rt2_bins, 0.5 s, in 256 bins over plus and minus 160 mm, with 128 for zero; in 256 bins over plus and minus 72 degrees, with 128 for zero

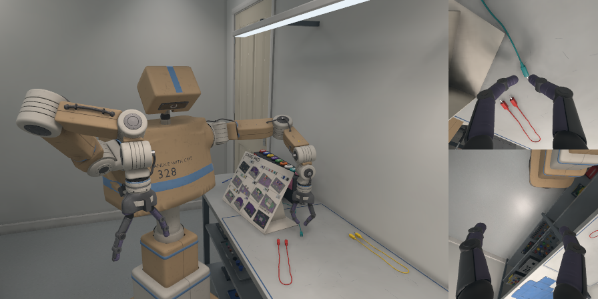R 338 -319 270, 0 0 -100, 0 100 0, 126, tips 0 -74 146, 0 74 147. L 393 421 62, 0 0 -100, 97 24 0, 17, tips 0 17 146, 0 -16 146. Base. Camera 969 -683 699, -66 71 -25, 73 68 0

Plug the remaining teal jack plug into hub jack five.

0 128 128 128 128 128 128 0 128 128 128 128 128 128 129 127 97 128 128 126 220 128 128 128 128 128 128 128 128 128
